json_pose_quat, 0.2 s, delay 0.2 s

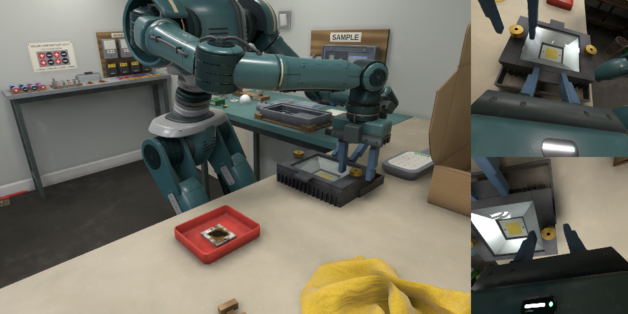R 536 -101 64, 0 -1 -100, 99 -14 0, 54. L 476 2 51, -19 -80 -57, -97 23 0, 39. Base. Camera 727 -794 375, -56 74 -37, 80 59 -3
{"right": {"position": [0.536, -0.101, 0.064], "rotation": [0.005, 0.756, 0.655, -0.004], "gripper": 0.054}, "left": {"position": [0.476, 0.002, 0.051], "rotation": [0.364, 0.548, -0.695, 0.290], "gripper": 0.039}, "base": [0.000, 0.000, 0.000]}

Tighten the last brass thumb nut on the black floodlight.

{"right": {"rotation": [0.002, 0.360, 0.933, -0.006]}, "left": {"position": [0.475, 0.001, 0.050], "rotation": [0.364, 0.549, -0.694, 0.290], "gripper": 0.000}}
